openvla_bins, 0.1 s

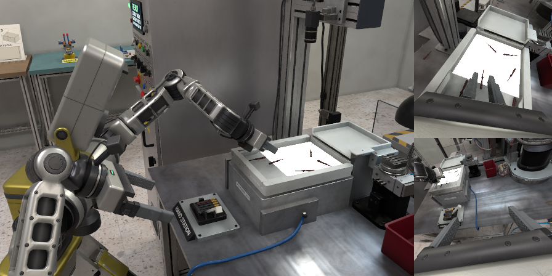R -99 119 710, 77 34 53, 40 38 -83, 110. L 200 31 1151, 69 38 61, 50 36 -79, 22. Base. Camera 701, -2 -90 -43

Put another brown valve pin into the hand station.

128 128 128 128 128 128 255 129 130 130 127 128 128 52 128 128 128
